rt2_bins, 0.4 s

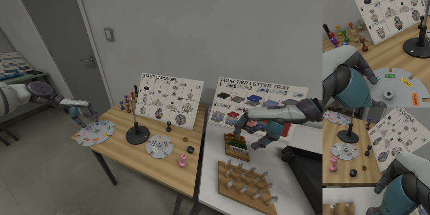R 622 -163 168, -13 8 -99, 50 86 0, 20, tips 21 30 153, 22 86 155, 9 55 92. L 531 602 68, -13 -35 -93, -94 35 0, 27, tips 21 -25 154, 22 -90 155, 8 -54 93. Base. Head 22 35. Camera 256 34 498, 76 31 -57, 38 -92 0

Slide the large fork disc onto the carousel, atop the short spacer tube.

0 128 128 128 128 128 128 211 128 128 128 128 128 128 128 128 128 129 118 116 128 128 128 198 128 128 128 128 128 128 128 128 128 128 128 128 128 128
